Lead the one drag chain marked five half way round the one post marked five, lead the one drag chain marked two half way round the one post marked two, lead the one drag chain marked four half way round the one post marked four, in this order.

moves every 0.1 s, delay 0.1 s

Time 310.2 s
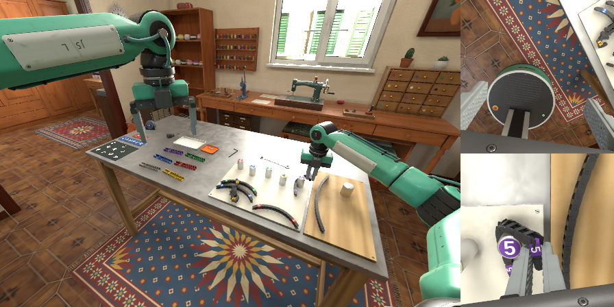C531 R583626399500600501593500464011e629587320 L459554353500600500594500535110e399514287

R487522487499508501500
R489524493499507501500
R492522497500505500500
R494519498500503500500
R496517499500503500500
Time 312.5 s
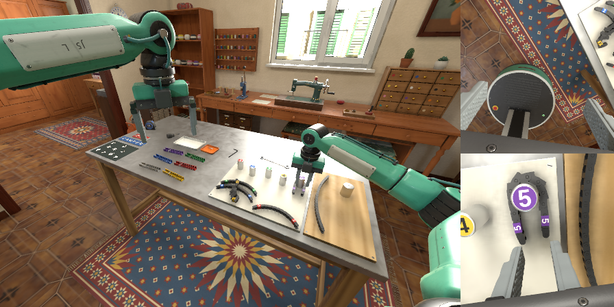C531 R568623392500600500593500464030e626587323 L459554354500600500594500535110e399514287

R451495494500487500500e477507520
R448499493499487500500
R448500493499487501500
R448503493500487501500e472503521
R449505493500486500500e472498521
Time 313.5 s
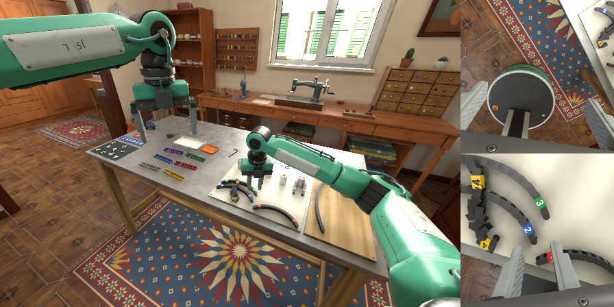C531 R520624384501600500600499508030e600593341 L460554353500600500594500535110e400514287

R497503501
hold
hold
R501506501
R502512501
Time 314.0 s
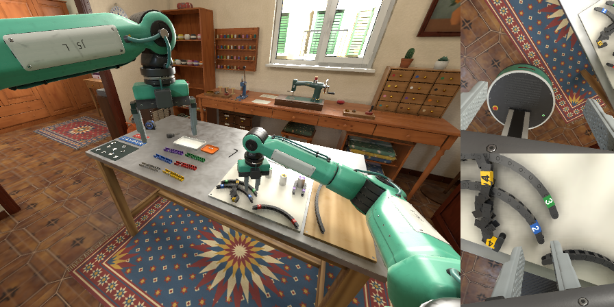C531 R520625384500600501600500508030e599594341 L460554353500600500594500535110e400514287

R502519501499499500500
R502524502
R501526502
R501524501
R500519501
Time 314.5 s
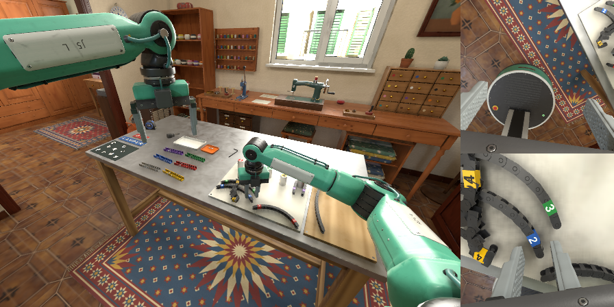C531 R520637384500600500600500509030e599598339 L460554353500600500594500535110e400514287

R500515501
R500509501
hold
R501502501500500500470
hold
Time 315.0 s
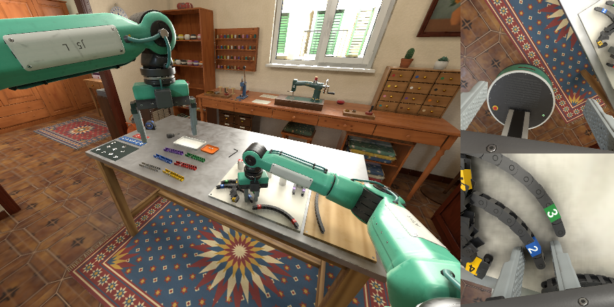C531 R520639385500600500600500509021e599599339 L460554353500600500594500535110e400514287

hold
hold
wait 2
R500497501
R500489502
R500476504500502501500
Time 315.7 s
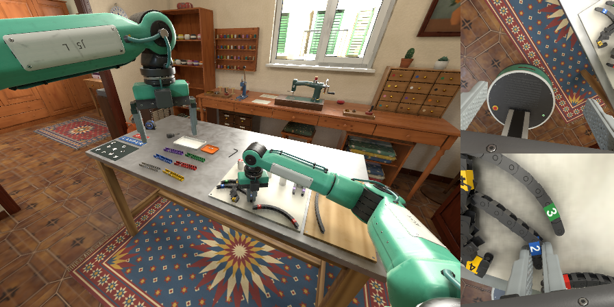C531 R520637384500600500600500509011e599598339 L460554353500600500594500535110e400514287

R499466506500506500500e495484508
R498460510500515500500e492476512
R495458515500523500500e489470514
R494460517500526500500e488466514
R495464518500522500500e488464513
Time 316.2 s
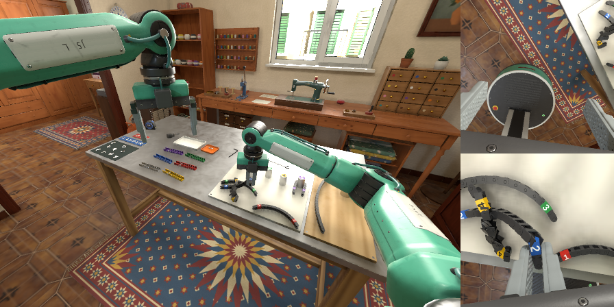C531 R518616390500600500598500479011e596586344 L460554353500600500594500535110e400514287

R498474518500508500500e490469510
R500483519500493500500e490480507
R501491521500482500500e488490506
R500497524500478500500e486494506
R496500529500486500500e480494508
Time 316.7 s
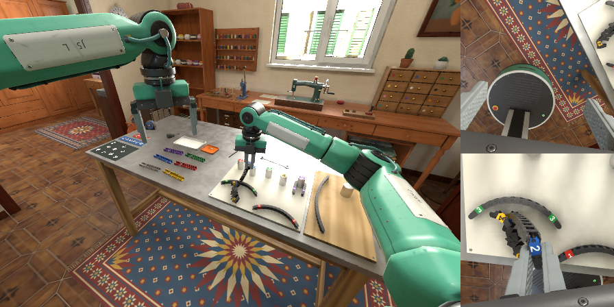C531 R517607400500600500600500491011e591576348 L460554353500600500594500535110e400514287

R493502533e475494509
R493506533e475495508
R496509531
R501511522
R504512513
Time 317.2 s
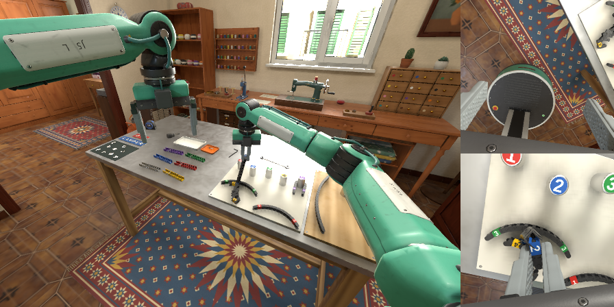C531 R515609414500600499600500495011e580575351 L460554353500600500594500535110e400514287

R504509506501500500500
hold
hold
hold
hold
R504496506
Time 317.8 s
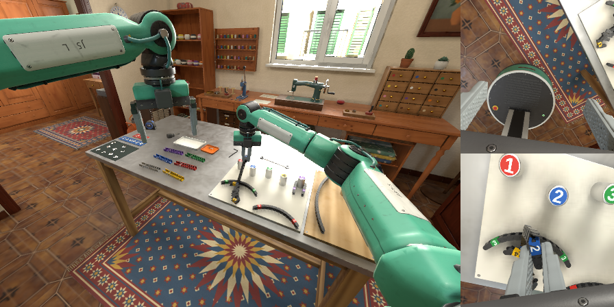C531 R516611416500600500600500495011e580576351 L460554353500600500594500535110e400514287

R507492512
R510498521
R511509528
R510524530500501499500
R510534527500502499500
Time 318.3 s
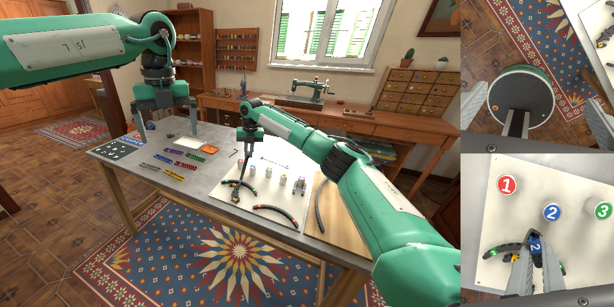C531 R520611425500600500600500495011e574574353 L460554353500600500594500535110e400514287

R516536521501504500500
R523531514501506500500
R526522504501508500500
R524513494500510500500
R518506482500513500500e534504491
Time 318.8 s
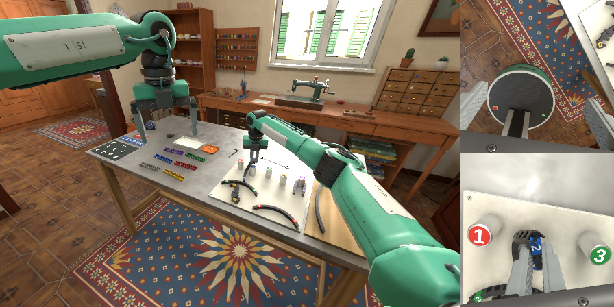C531 R531625430500600501598500482011e578580351 L460554353500600500594500535110e400514287

R510503472499516500500e535503490
R497503470499516501500
R486505473499516501500
R481513480499516500500
R483521487499515500500
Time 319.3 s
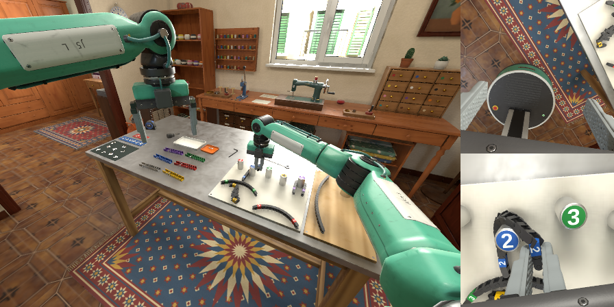C531 R529627417500600500590500457011e589583348 L460554353500600500594500535110e400514287

R486525492500512501500
R489524496500510501500
R492521499500508500500
R494517501500505500500
R497511501500503500500
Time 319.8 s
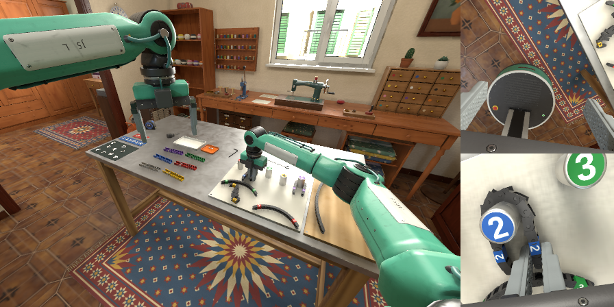C531 R523638414500600500580500440011e586589347 L460554353500600500594500535110e400514287

R500506501
hold
hold
R501502501500500500511
hold
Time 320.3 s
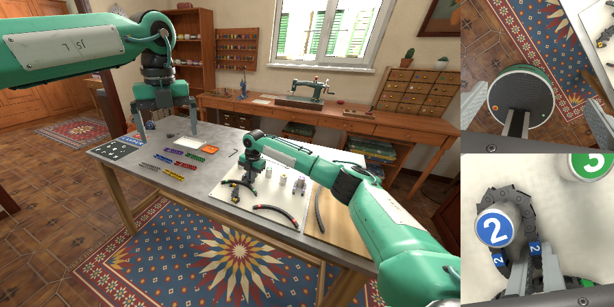C531 R523639414500600500579500439011e586590347 L460554353500600500594500535110e400514287

hold
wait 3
R500495502
R500486502500501500500e500491502
R498474501500509500500e499485504
R496468499499519500500
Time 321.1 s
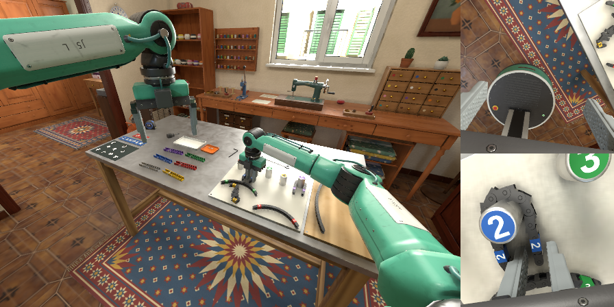C531 R523635414500600501578500437022e587586348 L460554353500600500594500535110e400514287

R490469497499527500500
R484476495500531500500
R476485491500532500500
R469493487500532500500
R466501487500533500500e479502505
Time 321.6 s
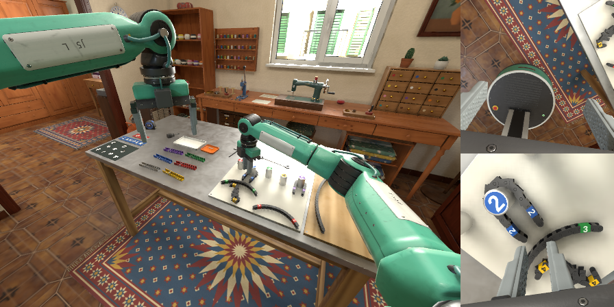C531 R512621409500600500531500405022e581584350 L460554353500600500594500535110e400514287

R469508488500532500500e482504503
R477511491500525501500
R485511494500517501500
R493507498500509500500
R497504500
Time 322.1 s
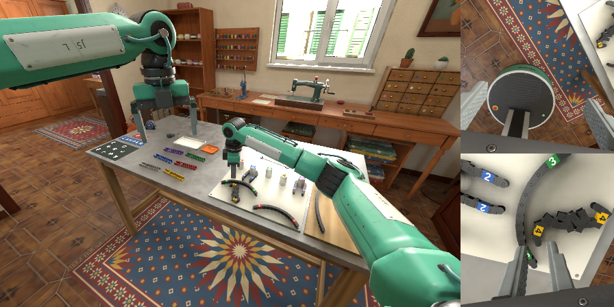C531 R501624405500600500491500400022e575587351 L460554353500600500594500535110e400514287

hold
hold
R501506501
R501512501
R500520501
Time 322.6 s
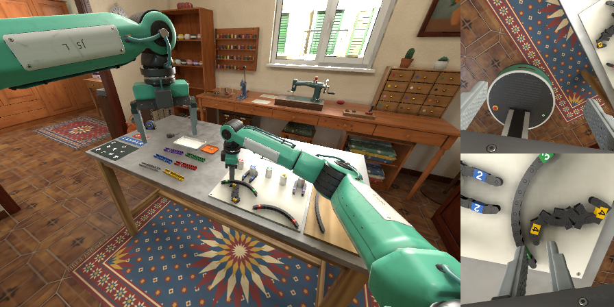C531 R501626405500600500491500400022e575588351 L460554353500600500594500535110e400514287

R500525501
R501526501
R501523501
R501519501
R500514501
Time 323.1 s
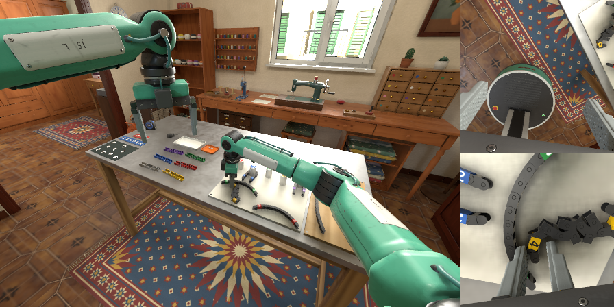C531 R501638405500600500491500400022e575593349 L460554353500600500594500535110e400514287

R500509501
hold
R501503502500500500478
hold
R501503502
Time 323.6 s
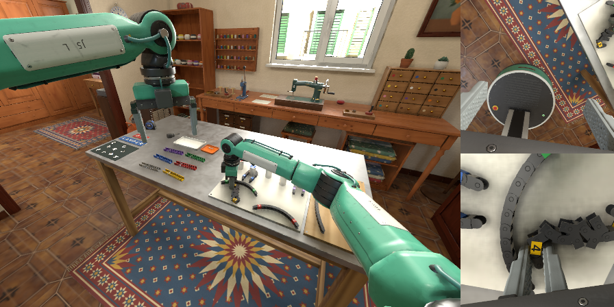C531 R501639405500600500491500400011e574594349 L460554353500600500594500535110e400514287

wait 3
R501502502
R501500501
R501496501
R501491500e500493502
R501485498499494500500e502489502
R501480495499487500500e502487503
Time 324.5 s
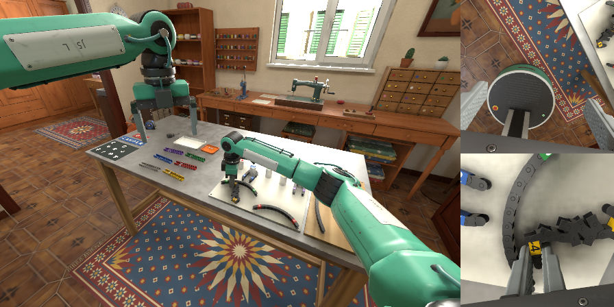C531 R501635404500600500494500400011e575592350 L460554353500600500594500535110e400514287

R502474491499477501500
R503471487500468500500
R505468482500463500500
R506467478499462500500
R507468476499463500500
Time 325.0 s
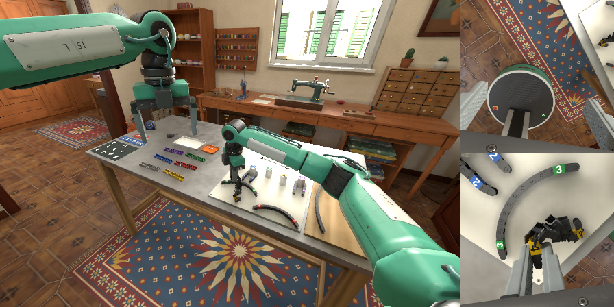C531 R503617394500600501555501416011e582585350 L460554353500600500594500535110e400514287

R508469475499464500500e514476500
R509471474499465500500e517471499
R510473476499465500500e515475498
R512478479499465500500e514476497
R514482483499467500500e514480496
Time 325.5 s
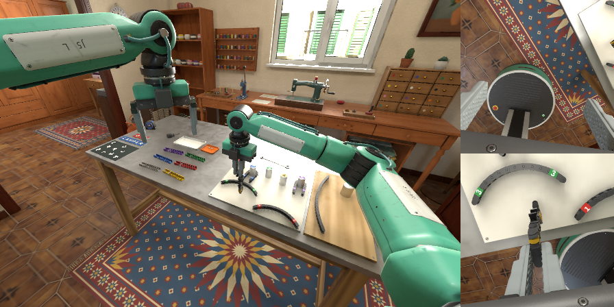C531 R508604382500600501592500461011e591573348 L460554353500600500594500535110e400514287

R518487488499473500500e517486494
R521491493499479500500
R526494498499483500500
R529497502500485500500
R531499504500486500500
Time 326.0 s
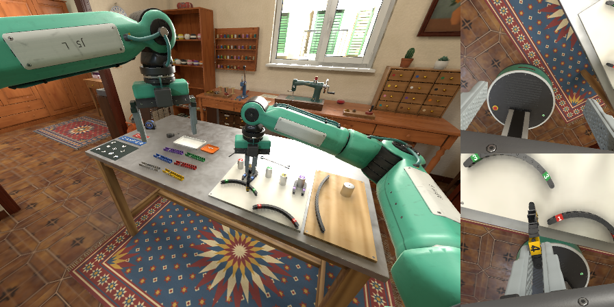C531 R521597378500600500600500502011e602569343 L460553353500600500594500535110e400514287

R531500504500486500500
R530501504500484499500
R529501504500484499500
R527501504499485500500
R524501504499486500500
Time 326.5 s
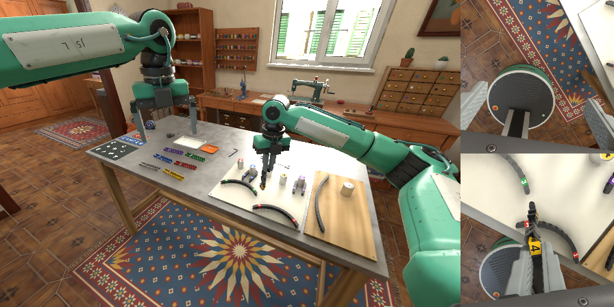C531 R535597379500600500596500528011e613569337 L460553353500600500594500535110e400514287

R518502503500490500500
R513502502500494500500
R508502502
R505502502
hold
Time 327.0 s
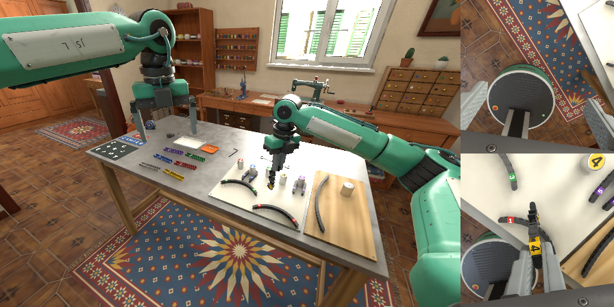C531 R541597380500600500593500538011e617569334 L460553353500600500594500535110e400514287

hold
hold
hold
hold
hold
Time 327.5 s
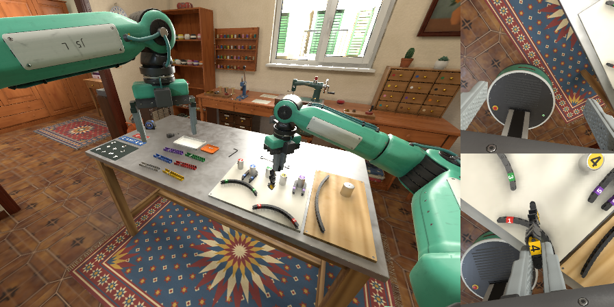C531 R541597380500600500593500538011e617569334 L460553353500600500594500535110e400514287

hold
hold
hold
hold
hold
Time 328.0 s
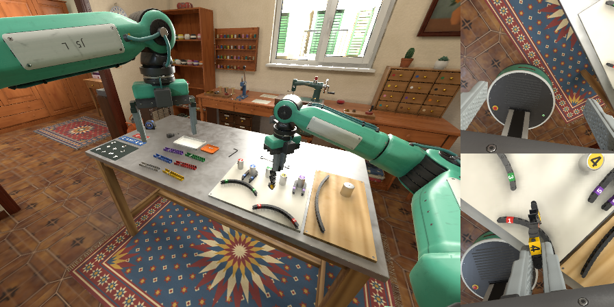C531 R541597380500600500593500538011e617569334 L460553353500600500594500535110e400514287

hold
hold
hold
hold
hold
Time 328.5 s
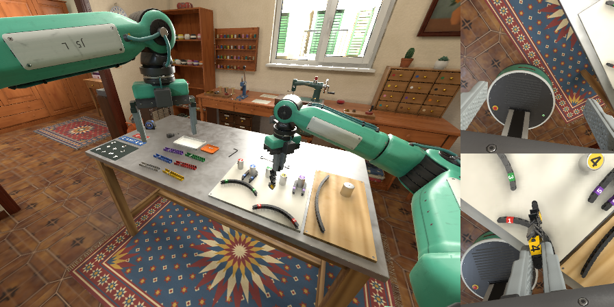C531 R541597380500600500593500538011e617569334 L460553353500600500594500535110e400514287

R501501502
hold
hold
hold
hold
hold
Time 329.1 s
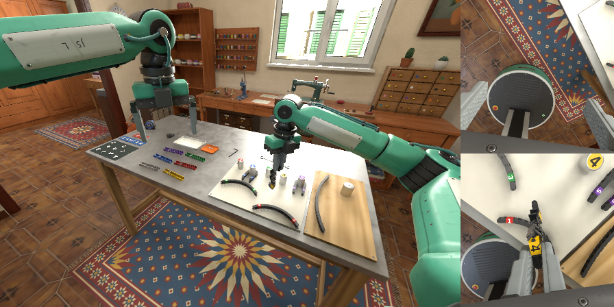C531 R541597380500600500593500537011e617569334 L460553353500600500594500535110e400514287

hold
R501502501500495500500 L508506503502502500460
R502502502500488500500 L517511504504505500460
R504502504500479500500e500496500 L531520506507509500460
R505502505500470500500 L543527509510512499460
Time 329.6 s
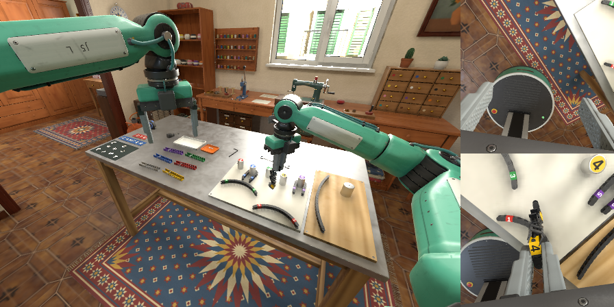C531 R542597380500600500585500553011e617569334 L466558355500600506596498529069e402515289

R506501505500464500500 L548531510512513499460
R505502506500462500500 L547531510512514499479e512506509
R504502507500462500500 L547531510512514499500
R503502507500461500500 L547532511512514499500
R503502508500461500500 L547532512512514499500
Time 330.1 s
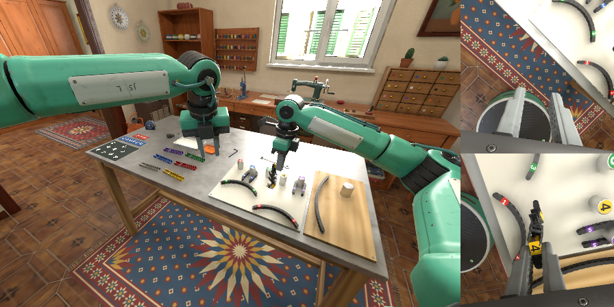C531 R544598383500600500532500595011e617569333 L491574359506596527600493503027e411521296

R502502508500461500500 L546532512512514499500
R500501508500460500500e498497502 L545533513513514499500
R499501508500460500500e496496503 L544534514513513498500e519513510
R498501508500461500500 L543535515512513498500
R497502507500461500500 L542536516512514499500
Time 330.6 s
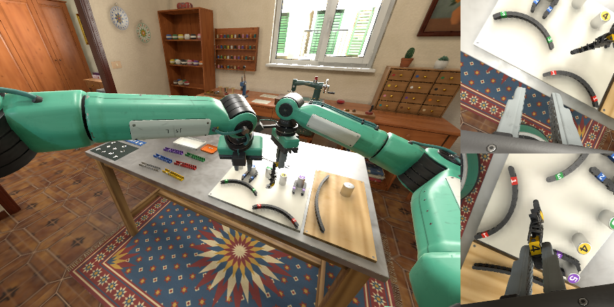C531 R543597386500600500461500592011e615569335 L514591365516588545597494476027e424529303

R497502507500463500500 L541538518512514499500
R498502506500466500500 L539538519512514499500
R498502504500475500500 L534538521511512499500
R498502503500484500500 L529537522509509499500
R499501502500492500500 L520530520
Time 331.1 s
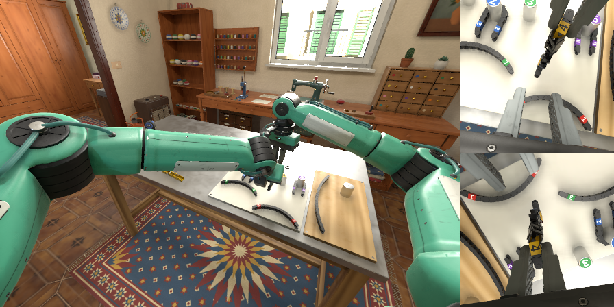C531 R542597388500600500420500560011e613570336 L533610375529578556589499454027e437543308

L511520514502501500500
L504509508
R501502501 L501504504
hold
hold
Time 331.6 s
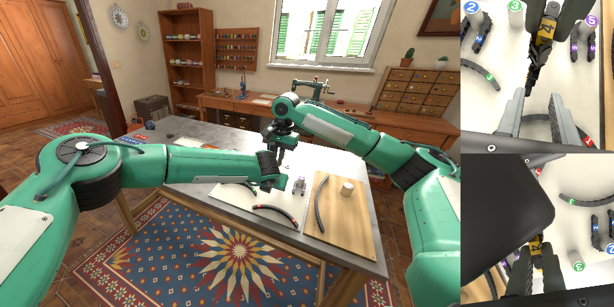C531 R542597388500600500419500558011e613570336 L536615378530577557589500454027e441547309

hold
hold
L500502502
L501503503
hold
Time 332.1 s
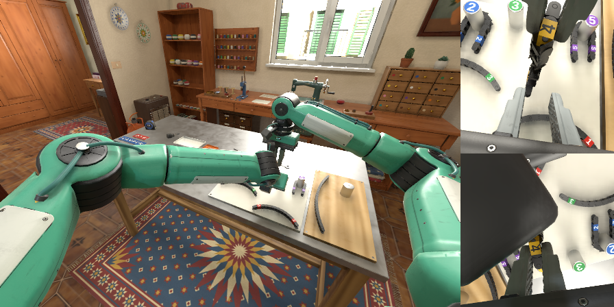C531 R542597388500600500419500558011e613570336 L536615378529577557589500454027e441547309

hold
hold
hold
hold
L498505506
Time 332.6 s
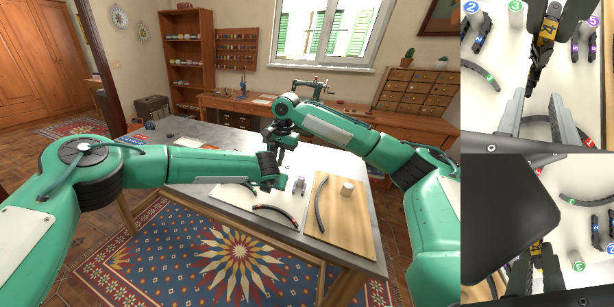C531 R542598388500600500419500558011e613570336 L536615378529577557589500454027e441548309

L497509510
L500518515
L504523517500501499500
L506521514
L504514510500500500500
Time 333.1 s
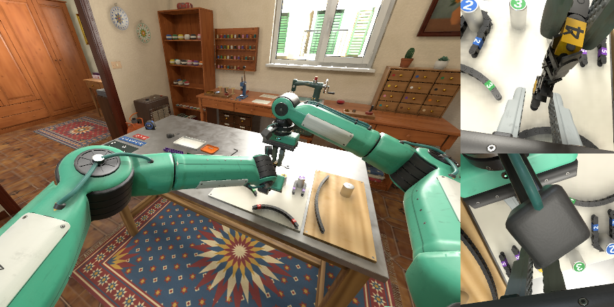C531 R542598388500600500419500558011e613570336 L537623385531577556588499453027e444555310

L503507505
hold
hold
L500502502500500500497
L500502502500500500496
hold
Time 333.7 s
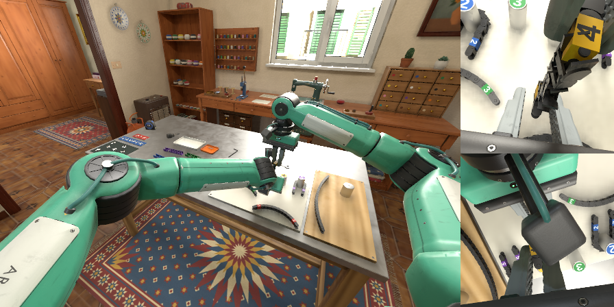C531 R542598388500600500419500558011e613570336 L537624386530577557588500453023e445556310

L501501501500500500497
hold
L501502502500500500497
hold
L501502501500500500497
